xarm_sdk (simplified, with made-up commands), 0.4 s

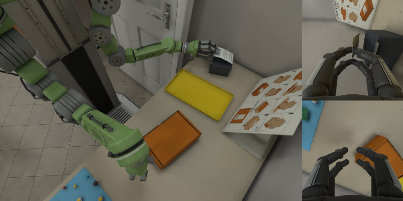R 582 -146 940, 4 0 -100, -58 82 -2, 19, tips 18 -18 147, 18 17 146, -18 18 146, -18 -17 146. L 466 548 926, 86 51 -1, -1 0 -100, 0, tips 19 4 145, 18 -6 145, -18 -6 145, -18 4 145. Base. Camera 688 -170 1578, -36 34 -87, 73 68 -4
right.set_servo_cartesian([581.9, -146.4, 940.2, -178.6, 1.6, -144.7])
right.set_gripper_position(130)
right.move_thumb(18.4, -18.0, 146.7)
right.move_index(18.4, 17.3, 146.3)
right.move_middle(-18.4, 17.7, 146.4)
right.move_ring(-18.4, -17.5, 146.4)
left.set_servo_cartesian([465.9, 548.4, 926.2, -90.7, 0.1, -59.2])
left.set_gripper_position(0)
left.move_thumb(18.7, 4.1, 144.5)
left.move_index(18.4, -5.5, 145.1)
left.move_middle(-18.4, -6.1, 145.2)
left.move_ring(-18.4, 3.6, 145.3)
base.move(0.0, 0.0, 0.0)

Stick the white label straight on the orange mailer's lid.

right.set_servo_cartesian([581.9, -146.5, 940.2, -178.6, 1.6, -144.7])
right.set_gripper_position(131)
right.move_thumb(18.4, -18.2, 146.8)
right.move_index(18.4, 17.7, 146.4)
right.move_middle(-18.4, 18.0, 146.5)
right.move_ring(-18.4, -17.8, 146.5)
left.set_servo_cartesian([541.3, 496.9, 947.0, -97.4, 4.9, -62.5])
left.set_gripper_position(1)
left.move_thumb(18.7, -21.6, 127.6)
left.move_index(18.4, 32.6, 115.9)
left.move_middle(-18.4, 32.0, 115.9)
left.move_ring(-18.4, -35.8, 114.2)
